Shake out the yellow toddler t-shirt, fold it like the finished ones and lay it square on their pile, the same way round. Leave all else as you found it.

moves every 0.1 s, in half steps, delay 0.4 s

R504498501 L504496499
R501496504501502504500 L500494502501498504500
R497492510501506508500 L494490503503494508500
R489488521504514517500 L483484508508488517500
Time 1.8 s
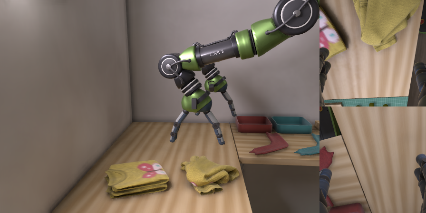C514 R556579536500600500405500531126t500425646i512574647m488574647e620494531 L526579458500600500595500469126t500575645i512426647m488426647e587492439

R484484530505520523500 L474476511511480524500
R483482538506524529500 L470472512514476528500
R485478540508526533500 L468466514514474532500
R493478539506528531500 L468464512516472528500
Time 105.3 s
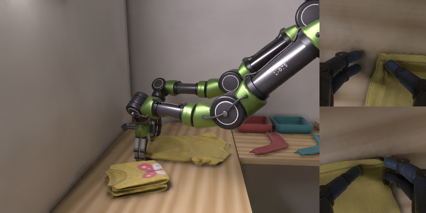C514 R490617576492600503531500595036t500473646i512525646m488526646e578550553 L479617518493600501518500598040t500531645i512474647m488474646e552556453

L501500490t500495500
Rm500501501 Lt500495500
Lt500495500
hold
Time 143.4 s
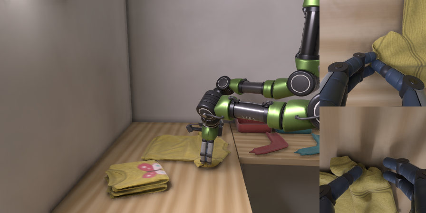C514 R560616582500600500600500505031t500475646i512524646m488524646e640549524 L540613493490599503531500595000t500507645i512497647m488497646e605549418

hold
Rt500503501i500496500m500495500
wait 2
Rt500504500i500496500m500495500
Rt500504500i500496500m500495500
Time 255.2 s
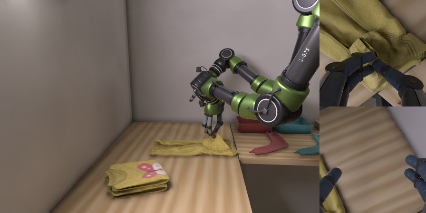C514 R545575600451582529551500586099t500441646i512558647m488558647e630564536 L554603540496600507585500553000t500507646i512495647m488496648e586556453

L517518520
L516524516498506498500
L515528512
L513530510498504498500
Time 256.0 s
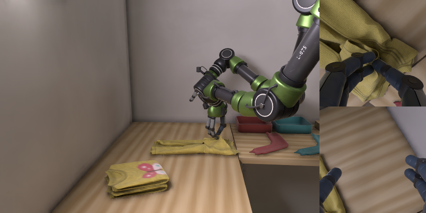C514 R545575600451582529551500586099t500441646i512558647m488558647e630564536 L559608547496600506587500548000t500507646i512495647m488496648e586553459

L502506498498500500500
hold
hold
hold
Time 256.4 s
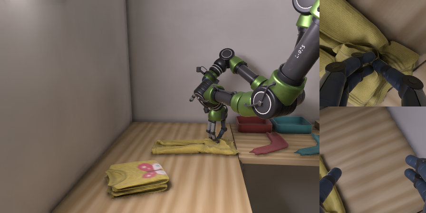C514 R545575600451582529551500586099t500441646i512558647m488558647e630564536 L560613549498600505588500547000t500507646i512495647m488496648e585552461

Lt500469480i500523487m500526485
Lt500478486i500515491m500517489
Lt500496495i500499497m500500496
Lt500510500i500489500m500488499
Lt500513500i500487500m500486499
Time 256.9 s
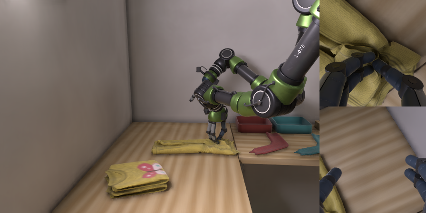C514 R545575600451582529551500586099t500441646i512558647m488558647e630564536 L560614549498600504588500547000t500507646i512495647m488496648e585552461

Lt500514502i500487501m500485501
Lt500507501i500494501m500493501
Lt500501500i500498500
Li500501500m500501500
Lt500497499i500502499m500502499
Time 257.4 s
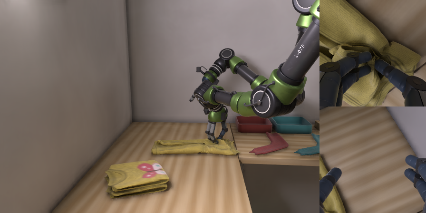C514 R545575600451582529551500586099t500441646i512558647m488558647e630564536 L560614549498600504588500547014t500516645i512485646m488486646e585552461

Lt500494498i500505499m500504499
Lt500493497i500506498m500505498
Lt500494498m500504499
L500494498t500498500i500502500
L500488498500498500500t500501501i500499500m500500501
L500478498i500499501m500499501
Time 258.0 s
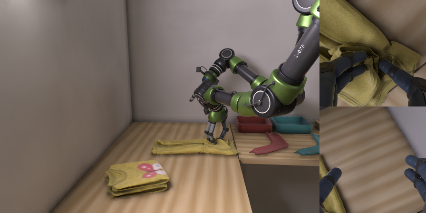C514 R545575600451582529551500586099t500441646i512558647m488558647e630564536 L560614549498600504588500547016t500516644i512484646m488483646e585552461

L500470498502494500500t500502501i500499501
L498460498502492502500i500499501
L496458497504490503500t500502501m500499500
L498466498t500505501i500497500m500497500
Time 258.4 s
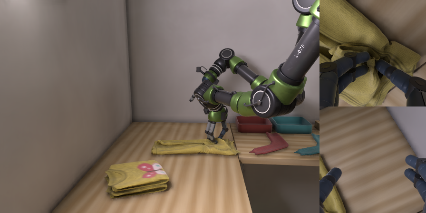C514 R545575600451582529551500586099t500441646i512558647m488558647e630564536 L560614549498600504588500547010t500513644i512486645m488486645e585552461

L501482496502494502500t500504501m500497501
L501492496
hold
L500498498
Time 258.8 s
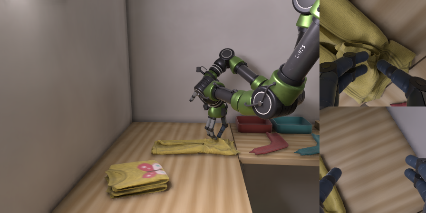C514 R545575600451582529551500586099t500441646i512558647m488558647e630564536 L560608549497600505586500551013t500515645i512485646m488485646e586553460

hold
L500496498502498500500t500505500i500495501m500496500
L496482497505490505500t500513500i500487501m500487500
L491464495511480512500t500521500i500479500m500480500
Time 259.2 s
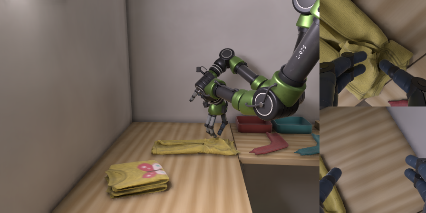C514 R545575600451582529551500586099t500441646i512558647m488558647e630564536 L560606549496600506585501553019t500519645i512482646m488482647e586553459

L483448492514472516500t500521500i500479500m500479500
L477440489516468516500
L467434488518466517500i500492500
L461430487518464517500
L453424486518464519500
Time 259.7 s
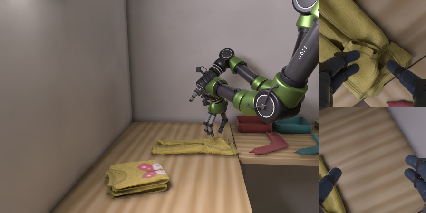C514 R545575600451582529551500586099t500441646i512558647m488558647e630564536 L558603549492599508582502558048t500533646i512468647m488469647e587554458

L450420485518464519500m500499500
L444416482518466519500
L442416482518466519500
L446424483514470516500
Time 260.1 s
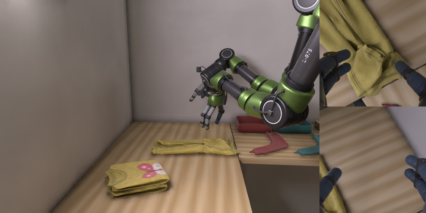C514 R545575600451582529551500586099t500441646i512558647m488558647e630564536 L553593548481597515569502572069t500544645i512458647m488458647e589557452

L455436486510476513500
L471458490507484509500
L485476494
hold
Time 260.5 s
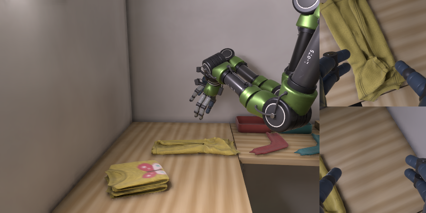C514 R545575600451582529551500586099t500441646i512558647m488558647e630564536 L544580545469593519554501584069t500544645i512457647m488458647e590559449

hold
hold
hold
L502518498499496496500t500501500i500499500m500498500
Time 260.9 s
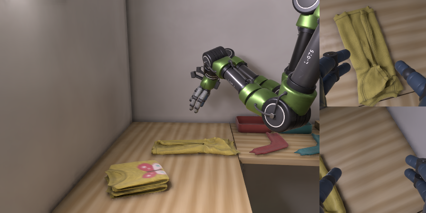C514 R545575600451582529551500586099t500441646i512558647m488558647e630564536 L539574544463591520547500588069t500544645i512457647m488458647e590559449

L504538499497490490500
L504566501494480481500m500499500
L506586503493472475500i500499500
L506596503492468473500
L504598501492466471500
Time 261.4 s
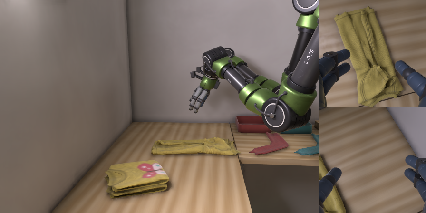C514 R545575600451582529551500586099t500441646i512558647m488558647e630564536 L539576544464592518545500589071t500544645i512457647m488456647e590559449

L504592501492466471500
L502586500492466469500
L502578500492468471500
L500572498493472475500
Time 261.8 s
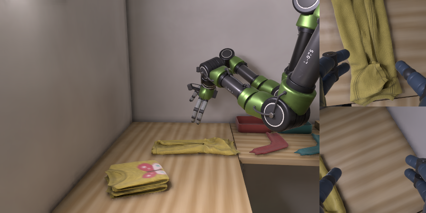C514 R545575600451582529551500586099t500441646i512558647m488558647e630564536 L540590545475596509530499595071t500545645i512457647m488456647e589558450

L500566498496480481500
L501560496498488486500
L500554498499492490500
L500546498499494490500
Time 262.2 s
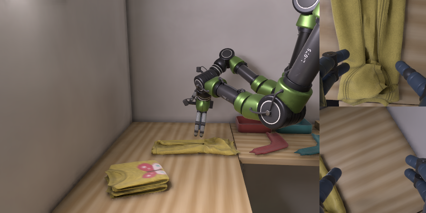C514 R545575600451582529551500586099t500441646i512558647m488558647e630564536 L540602545489599502515499599071t500545645i512456647m488456647e587557451

L500538498
L500526498501496494500
hold
L500506498
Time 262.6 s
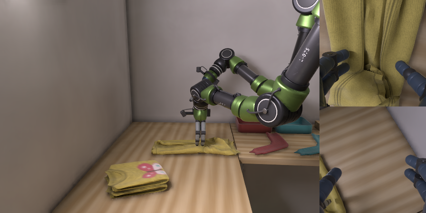C514 R545575600451582529551500586099t500441646i512558647m488558647e630564536 L540612545497600500507500600071t500545645i512456647m488456647e586556453

hold
hold
hold
L501500494t500504500i500497500m500496500
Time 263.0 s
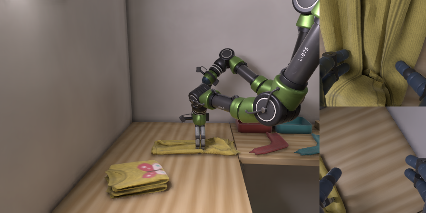C514 R545575600451582529551500586099t500441646i512558647m488558647e630564536 L540616545500600500505500600071t500545645i512456647m488456647e585556454

L501500492t500512500i500488500m500486499
L502500488t500512500m500484499
L502498488m500485499
L501498490i500495499m500490499
Li500496499
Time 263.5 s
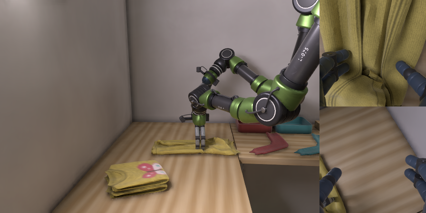C514 R545575600451582529551500586099t500441646i512558647m488558647e630564536 L540616545500600500505500600074t500546646i512455647m488455647e585556454

Li500498500m500500499
Li500500501m500505501
Li500501500m500506501
hold
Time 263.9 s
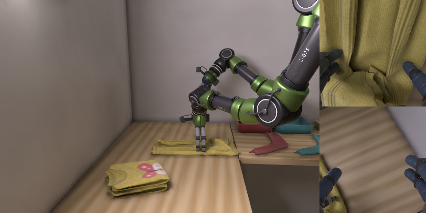C514 R545575600451582529551500586099t500441646i512558647m488558647e630564536 L540616543500600500505500600098t500557646i512445647m488439646e585556452

hold
R500496498 L500496498
R500486498e500488500 L500486498e498486502
R500468498e500470500 L500468498e498468502
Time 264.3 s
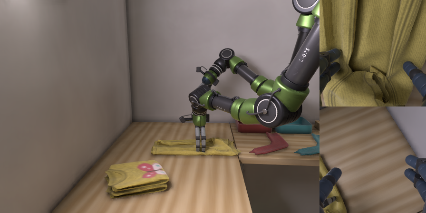C514 R545575600451582529551500586099t500441646i512558647m488558647e630564536 L540616543500600500505500600097t500557646i512444647m488442646e585556452

R503448496e498452500 L500450498e498452502
R503434496e498444502 L502436498e498442502
R503428496e496440503 L502430498e498440502
R502430498e497440504 L502432498e498440502
R500444498e500442500 L502444498e498440502
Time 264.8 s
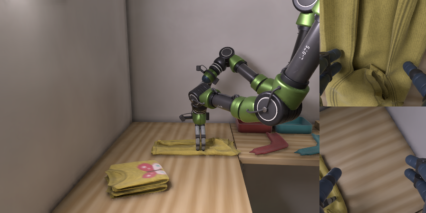C514 R545572600451582529551500586099t500441646i512558647m488558647e630563536 L540614543500600500505500600096t500557646i512444646m488444647e585555452

R500464498e503454496 L500464498e498450502
hold
hold
hold
